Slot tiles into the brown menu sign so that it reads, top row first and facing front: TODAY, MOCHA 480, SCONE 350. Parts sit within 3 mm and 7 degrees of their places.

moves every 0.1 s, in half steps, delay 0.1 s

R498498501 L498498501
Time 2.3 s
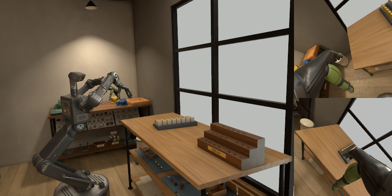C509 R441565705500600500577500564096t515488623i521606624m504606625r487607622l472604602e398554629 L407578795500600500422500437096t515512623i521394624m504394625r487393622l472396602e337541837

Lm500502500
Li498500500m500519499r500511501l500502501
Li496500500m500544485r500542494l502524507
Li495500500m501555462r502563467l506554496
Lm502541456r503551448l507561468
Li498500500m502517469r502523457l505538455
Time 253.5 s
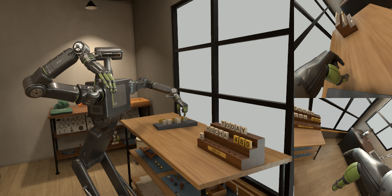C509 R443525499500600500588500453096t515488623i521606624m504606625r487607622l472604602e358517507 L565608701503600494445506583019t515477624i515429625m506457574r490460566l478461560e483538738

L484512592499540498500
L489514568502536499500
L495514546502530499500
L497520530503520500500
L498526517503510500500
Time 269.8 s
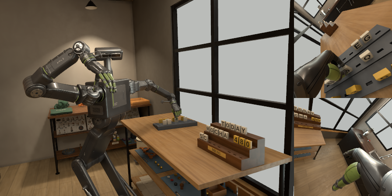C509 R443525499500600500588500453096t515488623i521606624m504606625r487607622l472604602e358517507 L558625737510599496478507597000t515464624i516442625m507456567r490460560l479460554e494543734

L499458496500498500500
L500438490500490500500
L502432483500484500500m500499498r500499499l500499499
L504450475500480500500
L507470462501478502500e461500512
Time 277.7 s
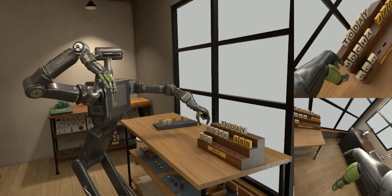C509 R444525498500600501588501453096t515488623i521606624m504606625r487607622l472604602e358517507 L585600603509599511400509503019t515477625i515429626m507457574r490460566l478461559e537549670

L474490652501536502500
L471494662504536502500e416472665
L469496666504536502500
L468498667504538502500
L466502665503538500500
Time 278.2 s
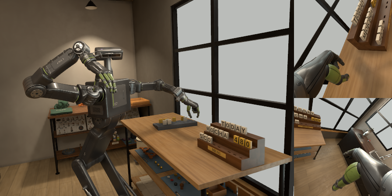C509 R444525498500600500588500453096t515488623i521606624m504606625r487607622l472604602e358517507 L578598647513599511407508537019t515477625i515429626m507457574r490460566l478461559e518543715

L468502654502536499500
L470504643503532500500
L473506630503530500500
L474506619502528499500e422480526
L477506612502526499500e430492520
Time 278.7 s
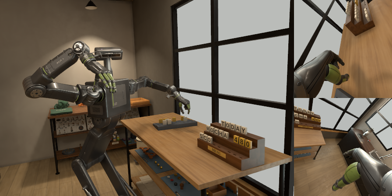C509 R443525499500600500588500453096t515488623i521606624m504606625r487607622l472604602e358517507 L570599687517598509424507564019t515477625i515429626m507457574r490460566l478461559e485535737

L474508612502526499500e439516516
L470512617502528499500e447530512
L469514618502530499500e461534504
L467518622503532498500e477538502
Re496494505 L468520621503532498500e492538499
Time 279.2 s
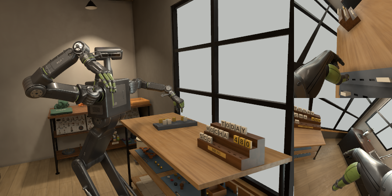C509 R443525499500600500588500453096t515488623i521606624m504606625r487607622l472604602e358517507 L562603720521598506443507582019t515477625i515429626m507457574r490460566l478461559e469539741

L472524609503530498500
L475526594503530498500
L481530574503528498500
L486532558502524499500
L490534543502520499500
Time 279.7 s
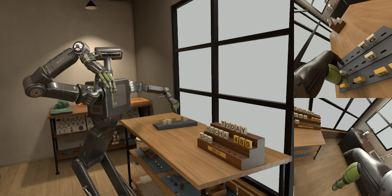C509 R443525499500600500588500453096t515488623i521606624m504606625r487607622l472604602e358516507 L555611746525597500467508594019t515477625i515429626m507457574r490460566l478461559e473547740

L493536530503518498500
L494534519
L497526510503504500500e520516493
L498514504e509516496
hold
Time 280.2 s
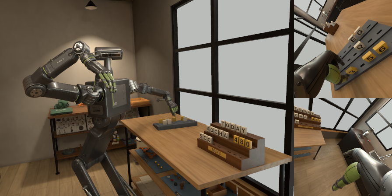C509 R443525499500600500588500453096t515488623i521606624m504606625r487607622l472604602e358516507 L554619753525597499478507597019t515477625i515429626m507457574r490460566l478461559e483550737

hold
hold
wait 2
L501498494
hold
hold
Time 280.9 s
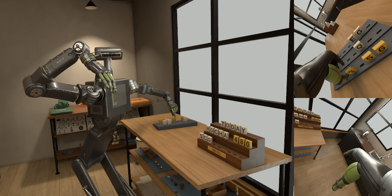C509 R443525499500600500588500453096t515488623i521606624m504606625r487607622l472604602e358516507 L554620752525597499478507597019t515477625i515429626m507457574r490460566l478461559e483551737

hold
L502510496500502500500t500494500i500506500
L504524492e507522492
L505528494t500494500i500506500e504534489
L500526497502500499500t500495500i500506500e502536493
L500516497t500495500i500506500e498528494
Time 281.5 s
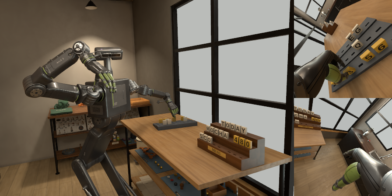C509 R443525499500600500588500453096t515488623i521606624m504606625r487607622l472604602e358516507 L554624752525597499479507597010t515471625i515435626m507457574r490460566l478461559e484556736

L499508498500500500500t500495500i500506500
Lt500495500i501506500
Lt500495500i501506500
Lt500497499i501504499
L500498497t501491497i502509497m500500499r500500499l501499499
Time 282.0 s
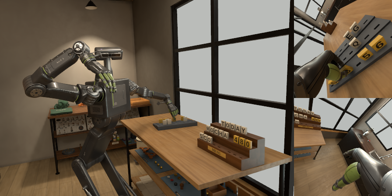C509 R443525499500600500588500453096t515488623i521606624m504606625r487607622l472604602e358516507 L554627752526597499479507597002t515466625i516442627m507457574r490460566l478461559e484559735

Lt501486494i502514494m500500497r500500497l501499497
Lt501484494i502514494
L500496497t501484495i502515494m500500497r500500497l501500497e497506500
L500482497t502484495m500500497r500500497e491506502
L500464497500498500500m500500497l500500498
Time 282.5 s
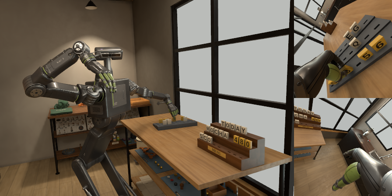C509 R443525499500600500588500453096t515488623i521606624m504606625r487607622l472604602e358516507 L554627752526597499479506597000t515465624i516443625m507457571r490460562l479460556e484560735

L501444492501490502500m500500497r500500497l500500498
L505430484501482502500
L512436466500474500500m500500497r500499497l500499498
L519452446500466500500
L526464425500462500500m500500497l500499498
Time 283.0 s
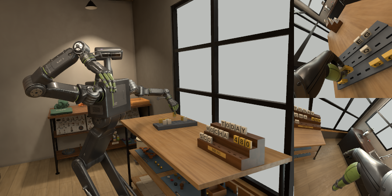C509 R443525499500600500588500453096t515488623i521606624m504606625r487607622l472604602e358516507 L556613748525597503466506594000t515465624i516443625m507456567r490460559l479460553e473557739

L533470410500462500500
L535474404498462501500m500499498r500499499l500499499
L535480404498464501500
L532486413499468498500e510478503
L526492428499474498500r499499499e516484501
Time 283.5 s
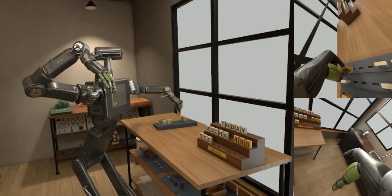C509 R443525499500600500588500453096t515488623i521606624m504606625r487607622l472604602e358516507 L564605725522597512435505576000t515465624i516443625m507455563r490459557l478459551e466551741

L516498451499484498500
L510502473500492500500
L503502490
hold
L499498498497500500500
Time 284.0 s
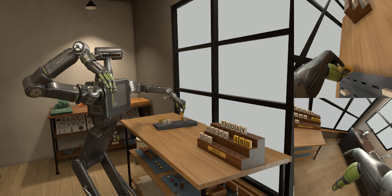C509 R443525499500600500588500453096t515488623i521606624m504606625r487607622l472604602e358516507 L568605714521597515426506567000t515465624i516443625m507455563r490458556l478458551e469548741

hold
L502498499
B501500499
B505497491
B514492475
